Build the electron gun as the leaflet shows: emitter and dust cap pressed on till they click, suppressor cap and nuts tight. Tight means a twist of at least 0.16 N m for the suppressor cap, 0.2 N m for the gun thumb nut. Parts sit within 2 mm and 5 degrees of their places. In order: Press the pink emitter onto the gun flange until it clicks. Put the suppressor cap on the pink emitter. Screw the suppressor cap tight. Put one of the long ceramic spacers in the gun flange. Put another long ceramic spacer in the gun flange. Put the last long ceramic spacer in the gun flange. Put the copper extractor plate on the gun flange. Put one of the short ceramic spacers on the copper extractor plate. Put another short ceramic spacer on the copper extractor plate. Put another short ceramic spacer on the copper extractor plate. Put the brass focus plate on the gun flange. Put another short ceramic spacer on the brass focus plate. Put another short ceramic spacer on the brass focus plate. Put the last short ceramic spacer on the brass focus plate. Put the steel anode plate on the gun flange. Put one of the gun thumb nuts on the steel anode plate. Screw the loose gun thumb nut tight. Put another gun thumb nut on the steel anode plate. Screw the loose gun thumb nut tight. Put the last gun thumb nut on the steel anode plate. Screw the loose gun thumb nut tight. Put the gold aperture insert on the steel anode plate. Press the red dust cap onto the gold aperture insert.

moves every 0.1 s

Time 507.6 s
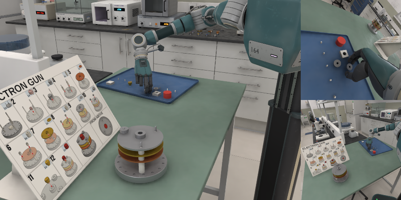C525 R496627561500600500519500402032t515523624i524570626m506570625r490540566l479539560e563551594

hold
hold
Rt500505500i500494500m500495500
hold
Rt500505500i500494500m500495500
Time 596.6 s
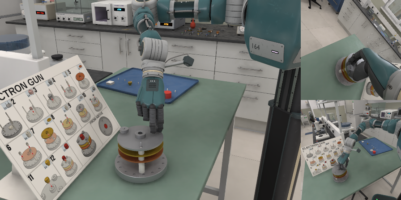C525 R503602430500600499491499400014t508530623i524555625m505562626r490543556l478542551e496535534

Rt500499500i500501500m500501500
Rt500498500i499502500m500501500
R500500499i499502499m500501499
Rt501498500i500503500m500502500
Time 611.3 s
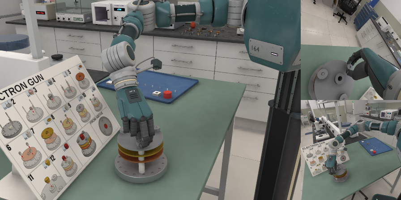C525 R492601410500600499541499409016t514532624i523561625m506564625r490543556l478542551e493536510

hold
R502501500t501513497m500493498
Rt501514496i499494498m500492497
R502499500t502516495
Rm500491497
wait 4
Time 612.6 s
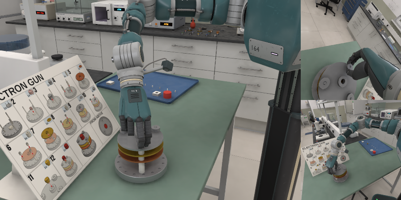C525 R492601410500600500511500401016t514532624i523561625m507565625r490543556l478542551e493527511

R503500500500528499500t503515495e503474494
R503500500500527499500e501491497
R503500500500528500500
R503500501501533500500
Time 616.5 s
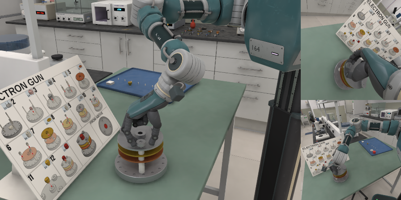C525 R493601410500600500400500501030t515524624i524570625m507569625r490541561l478539557e497528487

R501499500500449500500r500499503l500500502
R501499500499449501500r500500502e493494541
R501499499499450500500
R502499500499451500500r500501502l501500501e498493531
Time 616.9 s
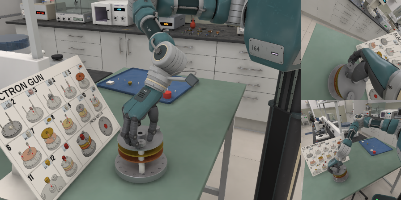C525 R493602411500600501428501431030t515524624i523569625m506569625r490539565l478539559e494524504

R502499499498459500500m500500501e500489520
R501499499498467500500
R501499499499471500500
R500499499500473500500
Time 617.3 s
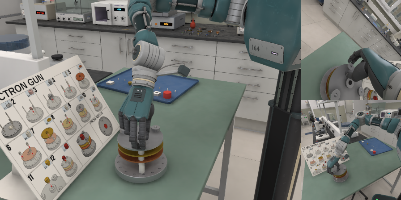C525 R493602411500600500474500403030t515524624i523569625m506570626r490540566l479539560e494520509

R499499499499474501500e498514505
R500500499499474501500e496534509
R501500501500474500500
R501500501500470500500
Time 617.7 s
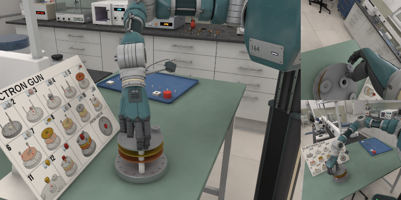C525 R492601410500600500513500401030t515524624i523569625m506570626r490540566l479539560e493529512

R501500499500464501500e502557492
R501501499500458501500
R501502502500454501500
R502499499499451501500
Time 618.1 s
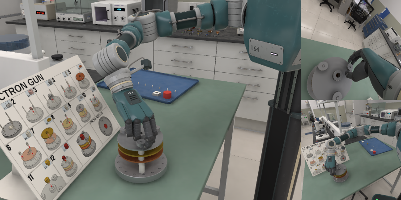C525 R492601410500600500568500427030t515524624i523569625m506570626r490540566l479539560e494547504

R503500499500449501500
R502500499501453501500
R502500499501472501500e509494467
hold
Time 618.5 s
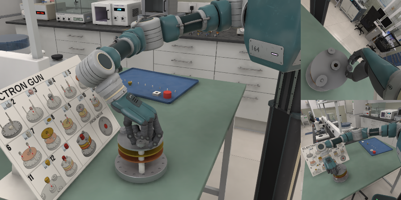C525 R493602410501600499598499480031t515524624i523569625m506570626r490540566l479539560e498547486

hold
R501499501
hold
Rt500501500m500498500
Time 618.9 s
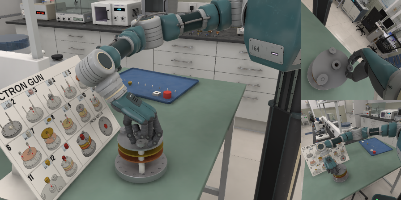C525 R492601410500600500598500480030t515524624i523569625m506570626r490540566l479539560e498546486

Rt500505500i500495500m500494500
R501500500500501500500
R501500500500502500500t500505500i500495500m500494499
R502500500500502500500t500499500i500495500m500494500
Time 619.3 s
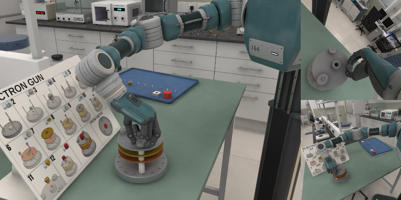C525 R492601410500600500598500479022t515527625i523564625m506564626r490540566l479539560e498546486

R502500500500503500500i500495500m500499500
R502500500500504500500i500495500
R501500500500508500500i500495500
R501499500500514500500i500495500m500500499
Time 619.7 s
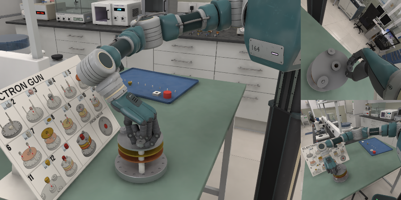C525 R493601410500600500596500472021t515525625i524559626m507563626r490540566l479539560e497547489

R501499500500526500500t500505499i500498499m500497499
R501499500500540500500t501510498i499497498m500495498r500500498l500500498e492500541
R500499500500548500500t501513497i499496498m499493498r500500497
R500499499500549500500t501513497i499494498m499492497l501500497
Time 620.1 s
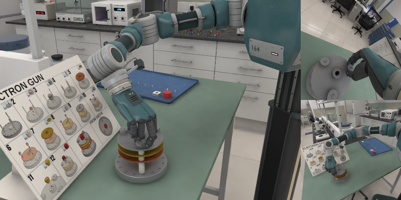C525 R493602410500600500568500427016t515530624i524558625m507563626r490540564l479539558e494547504

R500498499500546500500t502513496i499492497m499490496r500500497e496480531
R500498500499540500500t501514496i498491497m500489495r500500497l501501497
R500499500499535500500e498474512
R500499500500534500500t501513496i498492497r500500497l500500498
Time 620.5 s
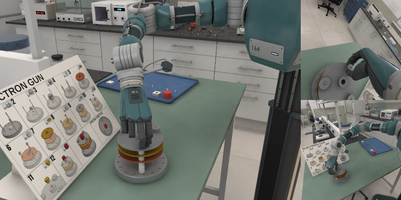C525 R493602410500600500513500401015t515531624i524558625m507563626r490540561l479540555e493538514

R501499501501533500500r500501497l500500498
R501499502500533500500
R501499502501535500500m499488495r500501498l500501498
R500499502501540500500
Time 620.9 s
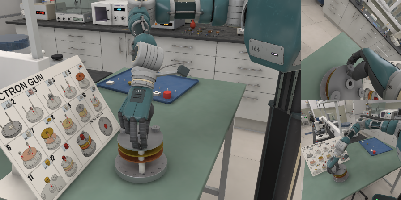C525 R493602410501600500463500407015t514532623i524558625m507565626r490541558l479540553e493533513

R501499502501544501500t503511497m498486495r500501498l500501498
R501499502501548501500e502523473
R501500503502551500500
R501500503502552499500t501511497i498490496m500486494r499501499
